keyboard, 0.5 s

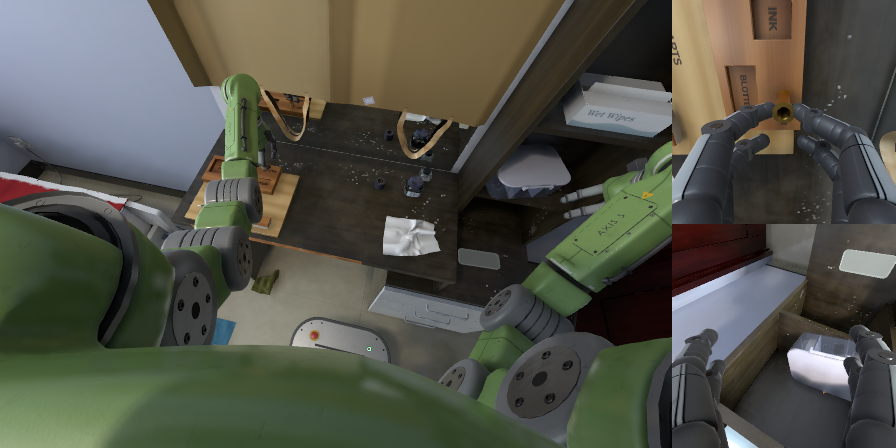R 596 477 293, 46 84 29, -88 46 9, 126, tips 18 -74 147, 18 74 147, -18 74 147, -18 -74 147. L -239 680 584, 0 100 0, 25 0 97, 13, tips 19 14 147, 18 -15 148, -18 -23 146, -18 23 146. Base. Camera 771, 0 89 45, 100 0 0

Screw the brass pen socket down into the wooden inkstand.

L> z18 thumb 0 23 6 index 0 -26 6 middle 0 -5 0 ring 0 5 0
